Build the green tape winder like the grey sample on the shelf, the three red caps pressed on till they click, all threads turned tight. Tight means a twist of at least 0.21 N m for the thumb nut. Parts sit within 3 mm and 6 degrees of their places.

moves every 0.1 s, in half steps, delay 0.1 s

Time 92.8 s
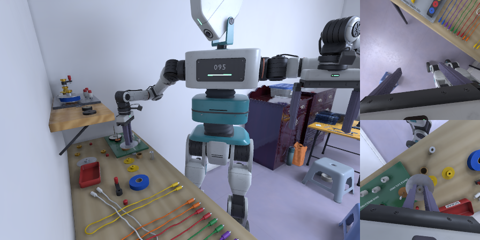C519 R423608475501600499481500402024e460549541 L602552370500600500404500529128e668505399

R475488535502538501500
R475490535502536501500
R476490537500536500500
R476492537499536502500e515500506
R477496535502536501500
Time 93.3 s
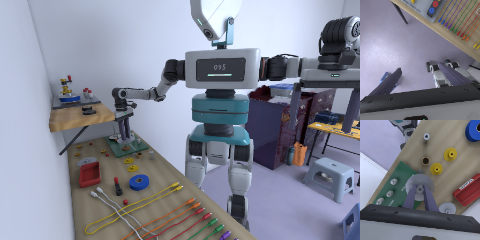C519 R417605484501600499450500413024e464551541 L602552370500600500404500529128e668505399

R482500531502534501500
R483506527502530501500
R488512519500520500500
R494516511500512500500
R498512504
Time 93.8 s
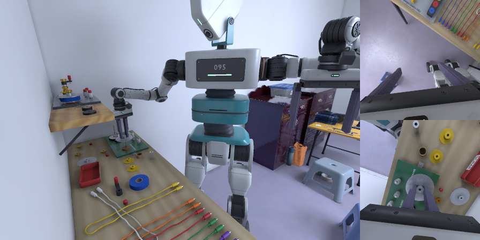C519 R413607492500600500429500430024e467553542 L602552370500600500404500529128e668505399

R500504500500502500500
hold
hold
R502502501
R502506501
R500510500
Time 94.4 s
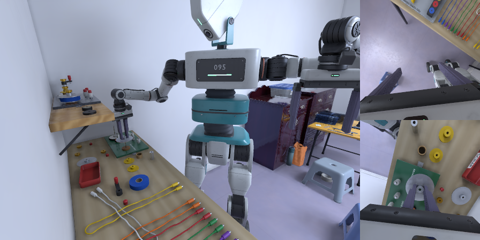C519 R413609492500600500428500430024e468553542 L602552370500600500404500529128e668505399

R500510500
R500512500
R501516498
R501518498
R500516500
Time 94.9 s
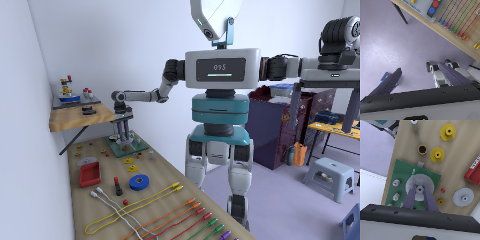C519 R413612492501600500428500430024e468554541 L602552370500600500404500529128e668505399

R500510500
hold
hold
hold
R500518500
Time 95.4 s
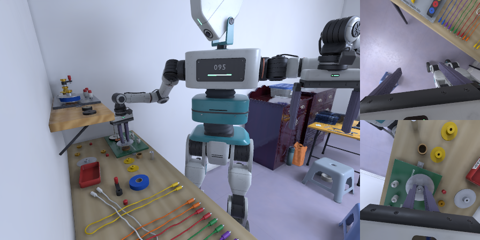C519 R413614492500600500428500430024e469555541 L602552370500600500404500529128e668505399

R500538500
R500540500
R499530502499500502512
R500516500
R500504500
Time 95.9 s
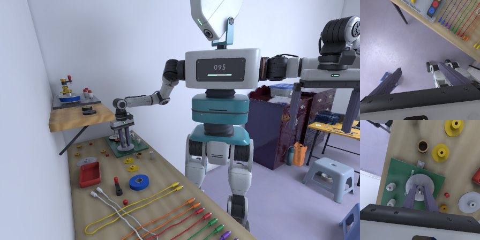C519 R413622492500600500428500430024e471557540 L602552370500600500404500529128e668505399

hold
hold
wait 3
R503486495499502497500
R508474484497504496540
R522478457494508495540
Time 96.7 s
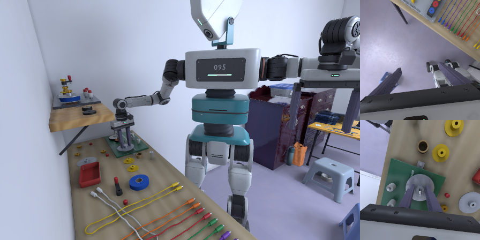C519 R413621491501600499428500431036e470557540 L602552370500600500404500529128e668505399

R539490430489514490540e492520480
R548500412484518487540e494528472
R549506401482518486540
R551506398482518486538
R551504398481520488500
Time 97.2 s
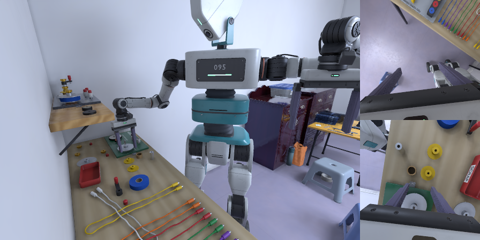C519 R423619472509599488420500441081e469563534 L602552370500600500404500529128e668505399

R549502397480520487500
R548500394479518489500
R547500396480518490500
R545496395480520490500
R545494395480520492500
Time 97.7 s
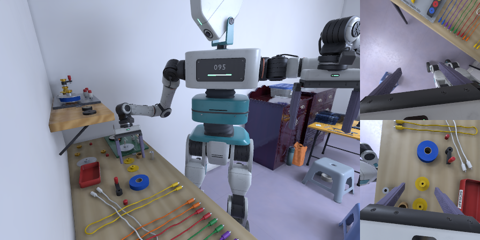C519 R438620441516593467409500458101e474577518 L602552370500600500404500529128e668505399

R545494397479518493500
R540494406479516493500
R533496418483516493500
R523504442487512495500
R513512466492506498500
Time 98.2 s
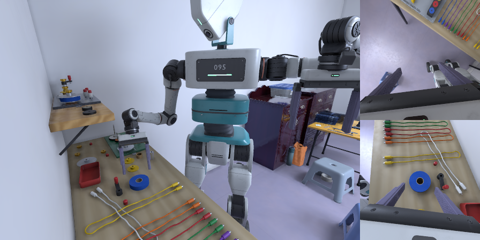C519 R448618417515585450404500472101e482583508 L602552370500600500404500529128e668505399

R505510487496502500500
hold
hold
hold
R502514492
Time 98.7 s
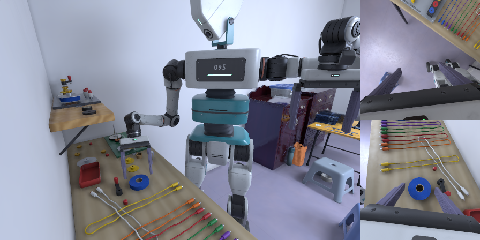C519 R450620412514583446403500475101e485584506 L602552370500600500404500529128e668505399

R503526481
R503528486
R501522494
R501512498
R500504500
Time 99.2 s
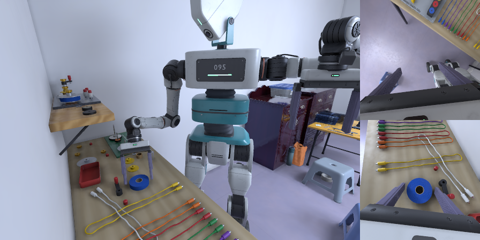C519 R450626410514583446403500475101e486585504 L602552370500600500404500529128e668505399

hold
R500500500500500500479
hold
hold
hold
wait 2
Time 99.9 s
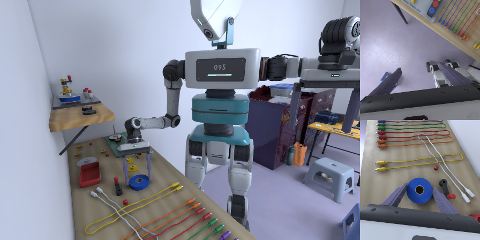C519 R450626410514583446403500475085e486585504 L602552370500600500404500529128e668505399

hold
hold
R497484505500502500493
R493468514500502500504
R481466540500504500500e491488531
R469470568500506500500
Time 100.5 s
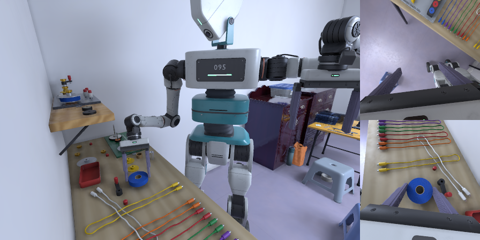C519 R449622412513583446403500476085e486584505 L602552370500600500404500529128e668505399

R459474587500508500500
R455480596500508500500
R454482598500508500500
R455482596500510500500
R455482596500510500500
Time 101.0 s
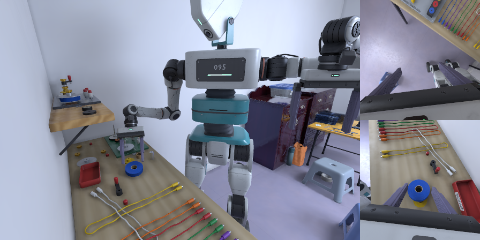C519 R438615437509583445401500484079e487578520 L602552370500600500404500529128e668505399

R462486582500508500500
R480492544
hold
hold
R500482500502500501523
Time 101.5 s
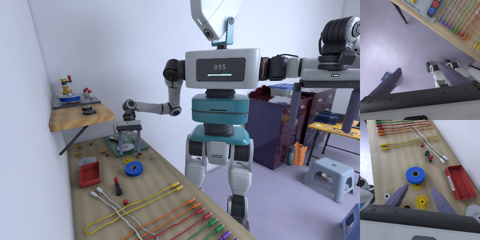C519 R431612450506583444401500489079e489573527 L602552370500600500404500529128e668505399

R499460502504500500500
R499434502506500501500
R501416503509500500500
R501414503509500500500e436476514
R499424502509500500500e433462526
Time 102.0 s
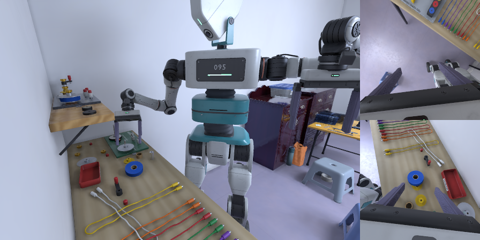C519 R431594451505586449401500489102e478569530 L602552370500600500404500529128e668505399

R499444502506500501500e446466522
R500464500e467482508
R501482498
R500494500500500500500
R500500500
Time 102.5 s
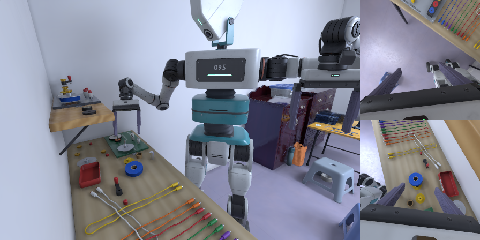C519 R431585451505588452401500489102e470564533 L602552370500600500404500529128e668505399

hold
R501504498500498500500
R505514491503494499500
R509530482504490500500
R513554471506484501500
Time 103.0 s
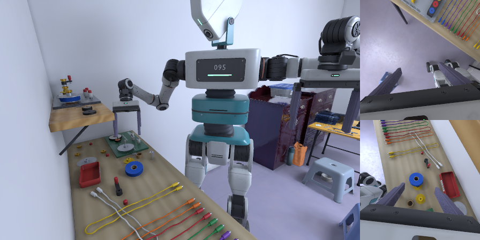C519 R432587450507588454401500486102e469564533 L602552370500600500404500529128e668505399

R519572460511478501500
R522582453512476502500
R522582453512476504500
R520574456509476505500
R517564464507480504500
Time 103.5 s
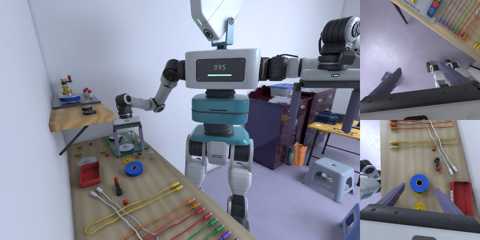C519 R437608438514593465406501465102e462566527 L602552370500600500404500529128e668505399

R510548476505488503500
R506532489502494501500
R502516496
R503504499500498500500
R500500500
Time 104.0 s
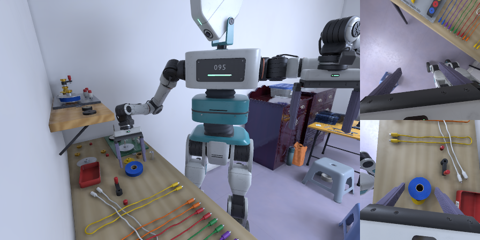C519 R439618434515594469410501457102e458568523 L602552370500600500404500529128e668505399

hold
R500502500
R502514496
R502528492499498502500
R502530492
R502524496500498500500
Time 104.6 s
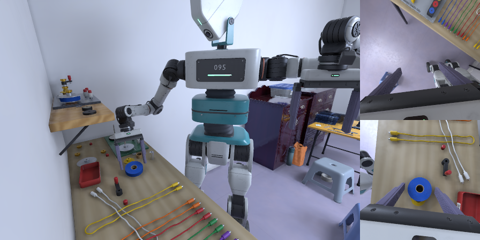C519 R440622433515594469410500456102e459569522 L602552370500600500404500529128e668505399

R501514498
R500504500
hold
R500500500500500500479
R500500500
hold
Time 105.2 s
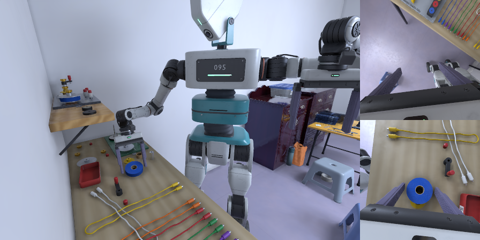C519 R440624432515594470411500455102e459569522 L602552370500600500404500529128e668505399

hold
hold
R500500500500500500497
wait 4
R498482504
R496464512498504499500
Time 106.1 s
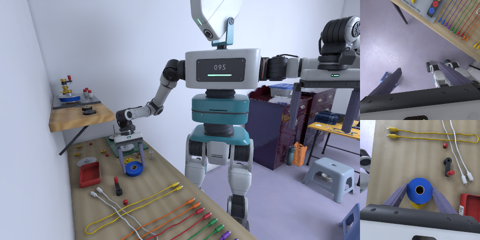C519 R440623433515594470411500455082e459569522 L602552370500600500404500529128e668505399

R485460537495510497500
R476466564493516496500
R466470584490520497500
R458474593488520496500
R455476596488522496500
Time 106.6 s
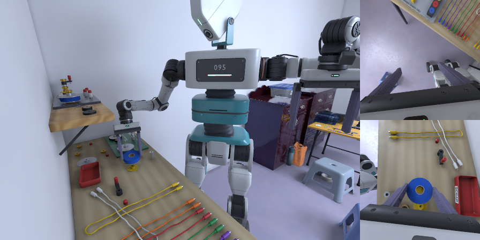C519 R432614451513591460405500469082e471563535 L602552370500600500404500529128e668505399

R451476594490522497500
R451474594490522497500
R451474594490522497500e540490514
R452474592491522500500e533504501
R454478589491522500500e523502503
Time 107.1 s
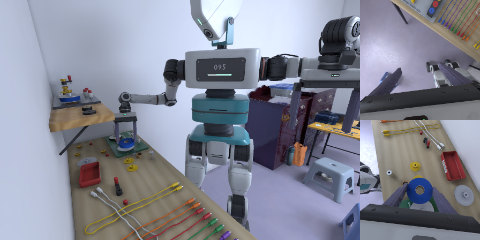C519 R420607475506586450401500488082e482560541 L602552370500600500404500529128e668505399

R463490575492518498500
R472506558494514499500
R483532532497508501500
R492550512499504502500
R497550501
